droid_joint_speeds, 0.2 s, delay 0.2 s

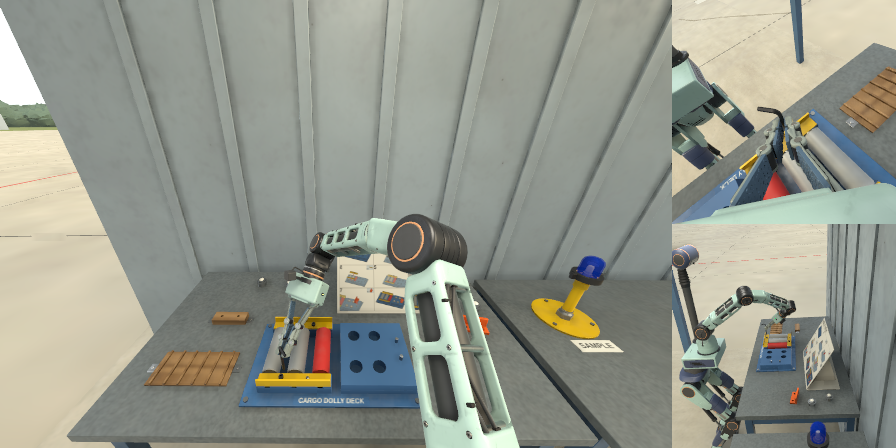R joints 5 49 36 81 11 87 -129, 402 265 144, -66 34 -67, 46 89 0, 5. Torso joints 301. Base. Camera 13 136 664, 91 0 -41, 0 -100 0

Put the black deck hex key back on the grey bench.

[0.29, -0.44, -0.49, 0.48, 0.20, -0.23, 1.10, 1.00, 0.000, 0.000, 0.000, 0.00]
